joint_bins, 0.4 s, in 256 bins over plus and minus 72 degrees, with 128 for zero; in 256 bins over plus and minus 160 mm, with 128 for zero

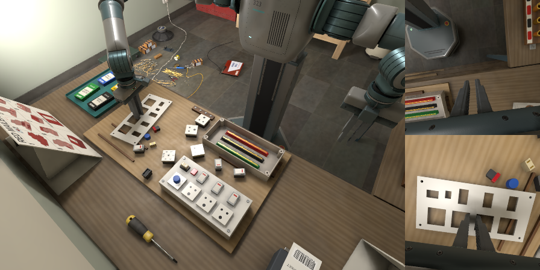R joints 103 48 -122 102 -87 65 -49, 601 -317 32, 2 0 -100, 98 18 2, 15. L joints 111 85 -101 139 98 -95 53, 363 415 167, 0 0 -100, 1 100 0, 14. Torso joints 710. Base. Camera 950 320 727, -48 -39 -79, -60 80 -3

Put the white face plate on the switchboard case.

136 128 132 132 134 136 126 0 128 128 128 128 128 128 128 29 128 128 128 128
